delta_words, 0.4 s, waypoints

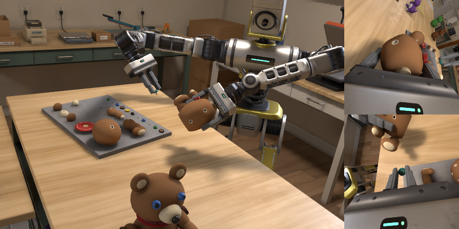R -29 438 1223, 59 73 -34, -68 21 -70, 19. L 122 471 1087, -83 52 -22, -49 -48 72, 98. Base. Camera 625, 3 40 92, 100 -8 0

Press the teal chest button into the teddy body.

R right 64 up 32 near 81 cw 8 tipright 12 close 19 L up 1 tipaway 0 close 10 B500500500
